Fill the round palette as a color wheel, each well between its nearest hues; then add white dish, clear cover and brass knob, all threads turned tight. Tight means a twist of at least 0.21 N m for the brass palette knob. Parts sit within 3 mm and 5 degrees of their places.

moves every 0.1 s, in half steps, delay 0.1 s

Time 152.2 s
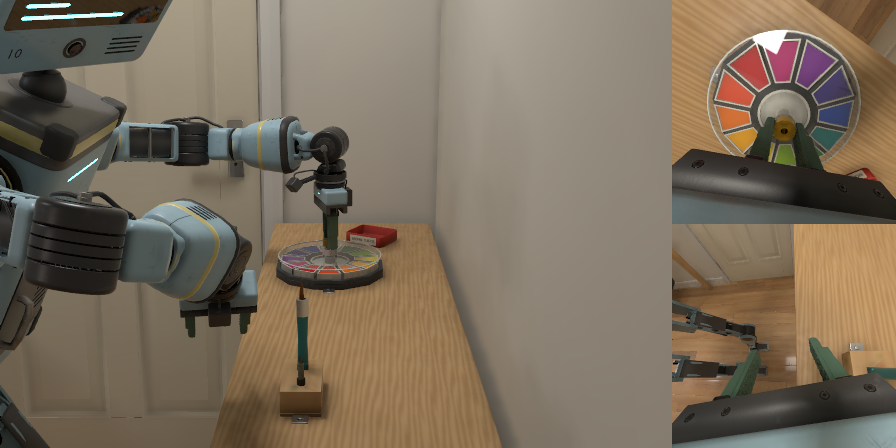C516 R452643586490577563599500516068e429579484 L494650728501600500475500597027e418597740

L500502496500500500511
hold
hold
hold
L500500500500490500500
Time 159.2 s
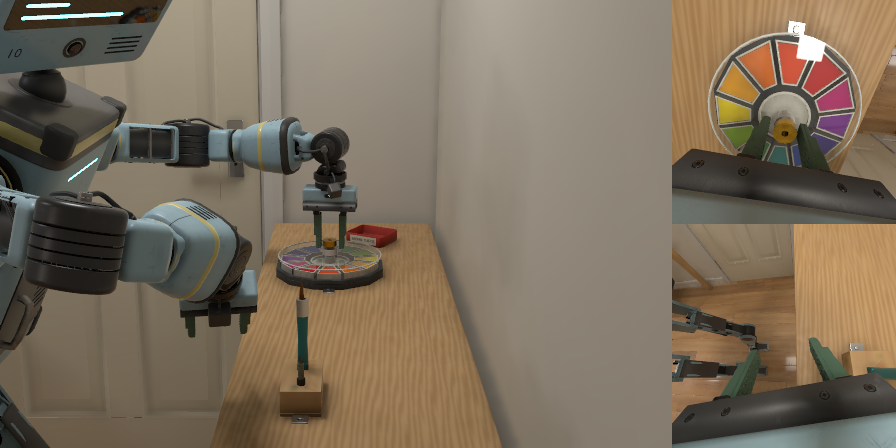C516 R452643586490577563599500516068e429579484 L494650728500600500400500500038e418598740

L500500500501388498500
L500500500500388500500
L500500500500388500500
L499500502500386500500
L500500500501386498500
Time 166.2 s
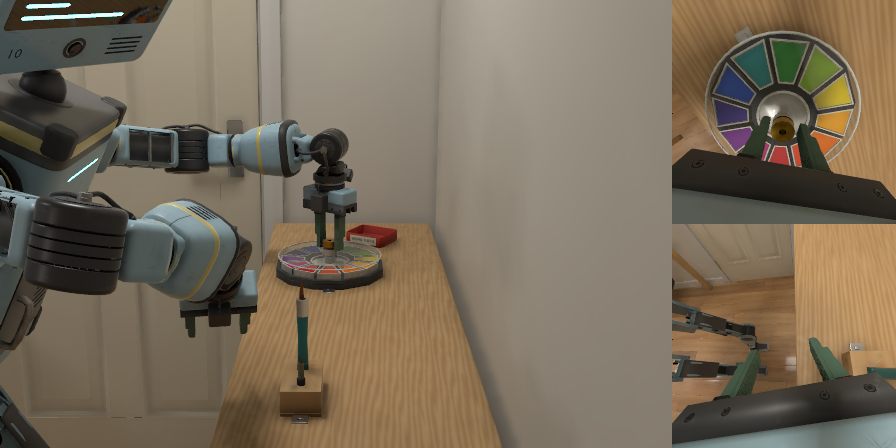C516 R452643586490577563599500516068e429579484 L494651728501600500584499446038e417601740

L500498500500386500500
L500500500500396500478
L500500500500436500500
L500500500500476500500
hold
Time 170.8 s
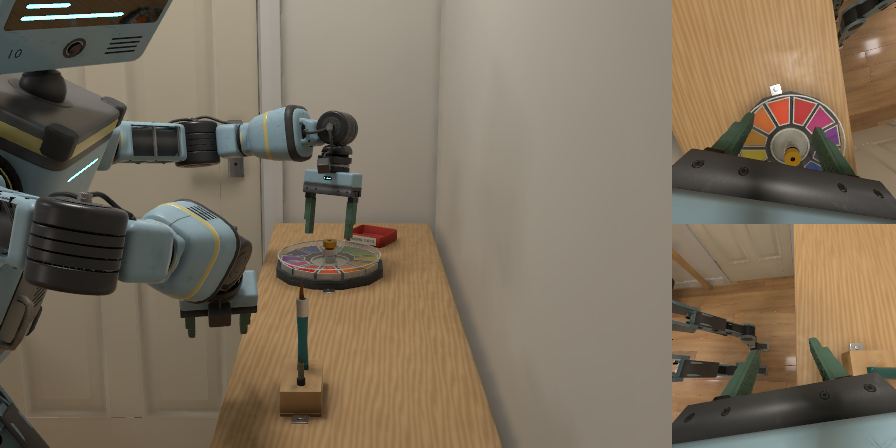C516 R452643586490577563599500516068e429579484 L493638708492597478408501539080e423597737

L504476420464424503500
L508478419464424499500
L509476422466426493500
L508476430471436491500
L507478438477448489500
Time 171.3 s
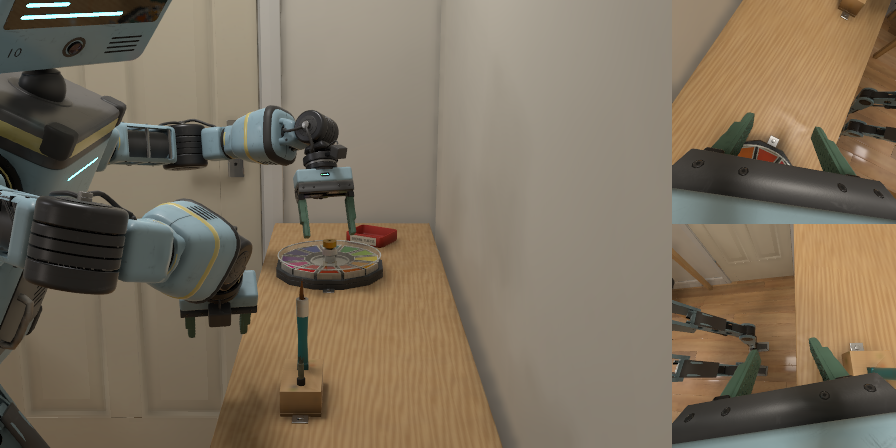C516 R452643586490577563599500516068e429579484 L495632686517585450405500469080e415599742

L506484457484466492500
L502490477491484496500
L501496492496494499500
hold
hold
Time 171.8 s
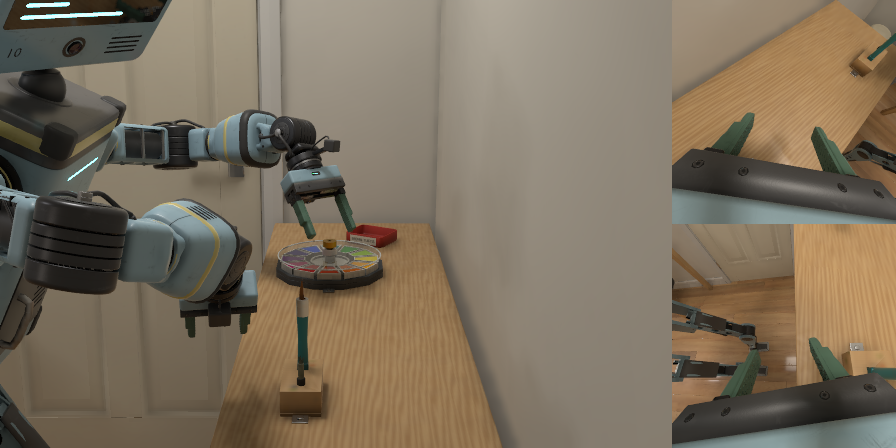C516 R452643586490577563599500516068e429579484 L496628676536577447417500444080e410600744

hold
hold
hold
hold
hold
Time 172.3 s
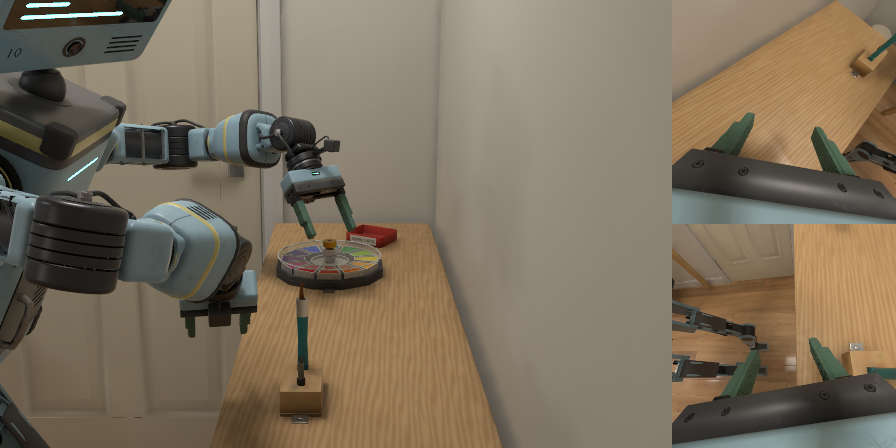C516 R452643586490577563599500516068e429579484 L496628676536577447417500444080e410600744

hold
hold
hold
hold
hold
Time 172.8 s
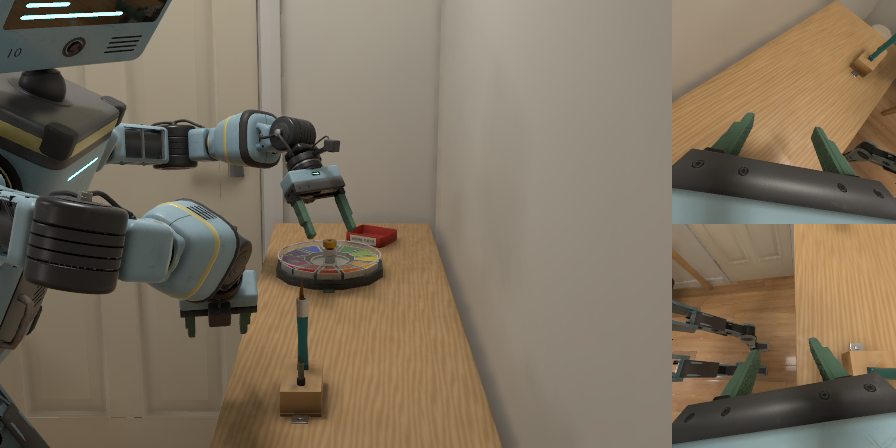C516 R452643586490577563599500516068e429579484 L496628676536577447417500444080e410600744

done
